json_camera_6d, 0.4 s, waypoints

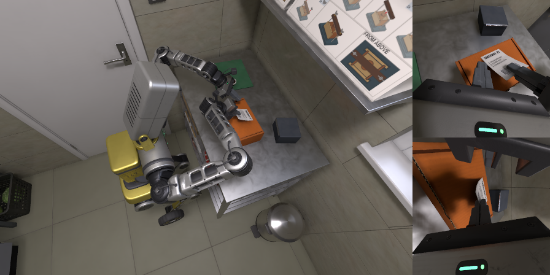R 156 -120 962, 72 6 69, 60 -56 -57, 0. L 163 -202 987, 71 52 47, -32 83 -45, 0. Base. Camera 933, 0 -47 -88
{"right": {"position": [0.156, -0.120, 0.962], "rotation": [-0.353, -0.826, 0.440, 0.602, -0.561, -0.569], "gripper": 0.000}, "left": {"position": [0.163, -0.202, 0.987], "rotation": [0.628, -0.172, -0.759, -0.317, 0.834, -0.451], "gripper": 0.000}, "base": [0.000, 0.000, 0.000]}

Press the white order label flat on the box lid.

{"right": {"position": [0.147, -0.103, 0.985], "rotation": [-0.353, -0.826, 0.441, 0.603, -0.561, -0.568], "gripper": 0.000}, "left": {"position": [0.208, -0.141, 0.980], "rotation": [0.487, -0.028, -0.873, -0.616, 0.697, -0.366], "gripper": 0.000}, "base": [0.000, 0.000, 0.001]}
